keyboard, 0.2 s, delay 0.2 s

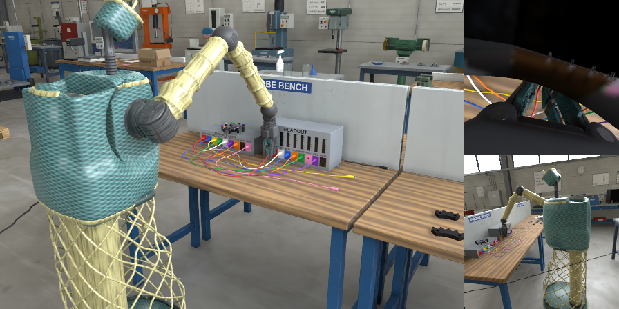R 190 711 2147, 4 100 6, 81 0 -59, 13. Base. Camera 774, -1 32 95, 100 2 0

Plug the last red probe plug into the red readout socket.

> s1 z11
